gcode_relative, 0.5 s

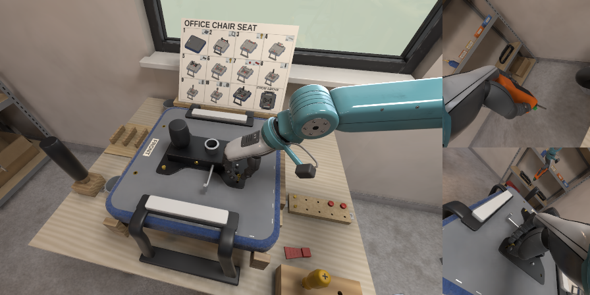R 405 -92 252, 0 -1 -100, 35 94 0, 4, tips 15 37 124, 23 56 125, 6 55 125. L 583 599 300, -2 5 -100, -67 -74 -2, 35, tips 22 -21 124, 23 -72 126, 7 -69 125. Base. Camera 152 -11 645, 66 -9 -75, -14 -99 0

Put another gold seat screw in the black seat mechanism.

T1 G91 G1 X0.4 Y0.9 Z-4.4 A0.0 B0.0 C0.0 S0.0
T2 G91 G1 X0.0 Y0.0 Z0.0 A0.0 B0.0 C0.0 S19.9
